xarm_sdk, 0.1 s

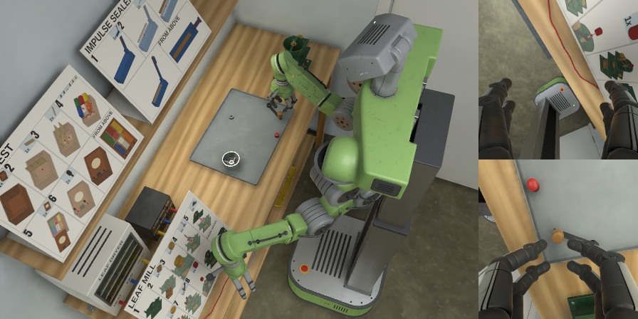R 404 -298 75, 0 0 -100, 97 -24 0, 27, tips 18 -23 146, 18 21 145, -18 21 146, -18 -20 145. L 310 451 148, 0 0 -100, 82 -58 0, 126, tips 18 74 147, 18 -74 147, -18 -74 147, -18 74 147. Base. Camera 37 808 1580, 25 -46 -85, -93 -36 -8
right.set_servo_cartesian([403.8, -298.3, 75.4, 179.9, -0.3, 76.0])
right.set_gripper_position(183)
right.move_thumb(18.5, -22.5, 145.9)
right.move_index(18.4, 20.6, 145.5)
right.move_middle(-18.4, 20.6, 145.6)
right.move_ring(-18.4, -20.3, 145.5)
left.set_servo_cartesian([310.1, 451.4, 147.6, 179.9, 0.1, 54.8])
left.set_gripper_position(850)
left.move_thumb(18.4, 74.0, 146.6)
left.move_index(18.4, -74.1, 146.5)
left.move_middle(-18.4, -74.1, 146.5)
left.move_ring(-18.4, 74.1, 146.5)
base.move(0.0, 0.0, 0.0)

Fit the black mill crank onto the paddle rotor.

right.set_servo_cartesian([403.9, -298.5, 50.3, 179.7, -0.3, 76.0])
right.set_gripper_position(217)
right.move_thumb(18.5, -24.2, 146.3)
right.move_index(18.4, 24.3, 147.0)
right.move_middle(-18.4, 24.3, 147.1)
right.move_ring(-18.4, -24.4, 146.7)
left.set_servo_cartesian([310.0, 451.3, 147.6, 179.9, 0.2, 54.8])
base.move(-0.1, 0.1, 0.0)
